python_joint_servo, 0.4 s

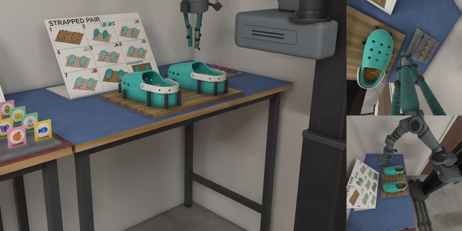R joints -8 30 49 93 -21 30 -87, 650 -182 161, 18 -18 -97, 91 -34 23, 19. Torso joints 866. Base. Camera -588 1031 449, 71 -63 -32, -66 -75 0
arm.servo_j([-0.139, 0.517, 0.847, 1.622, -0.360, 0.521, -1.520])
arm.gripper.move(0.019)
torso.move(0.866)
base.move(0.000, 0.000, 0.000)

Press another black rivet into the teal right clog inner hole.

arm.servo_j([-0.540, 0.683, 0.800, 1.882, -1.083, 0.571, -1.134])
arm.gripper.move(0.010)
